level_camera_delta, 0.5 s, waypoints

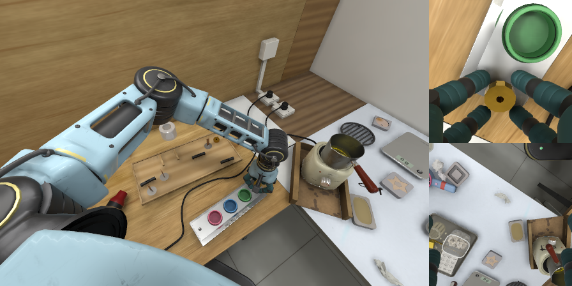R 464 162 -57, 0 100 0, -90 0 44, 112, tips 19 -66 131, 19 66 131, -19 66 131, -19 -66 131. L 151 581 277, 0 100 0, -88 0 48, 17, tips 18 16 131, 19 -16 131, -19 -17 131, -19 16 131. Base. Head 26 51. Camera 632, 0 78 62, 100 0 0

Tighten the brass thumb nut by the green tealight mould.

R500500500500500500500 L500500500500496500491t500494500i500504500m500505500r500495500 B500500500 E497499
